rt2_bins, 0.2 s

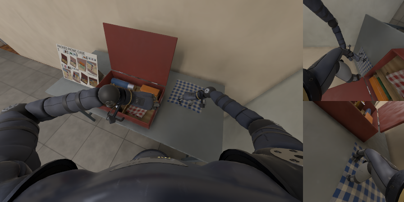R 519 -295 17, -1 -1 -100, 47 88 -1, 52, tips 15 13 124, 24 80 125, 6 80 125, -10 41 66, -21 39 60. L 394 -8 272, 58 -28 -77, 44 90 0, 57, tips 15 -11 125, 23 -83 126, 7 -83 125, -10 -40 66, -21 -39 59. Base. Head -3 58. Camera 119 -4 727, 53 -3 -85, -5 -100 0

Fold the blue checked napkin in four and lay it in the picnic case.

0 128 128 124 128 128 128 117 128 128 128 128 128 128 128 128 128 128 128 128 128 128 128 128 128 128 128 128 128 104 128 128 128 128 128 128 128 128 128 128 128 128 128 128 128 128 128 128 128 128
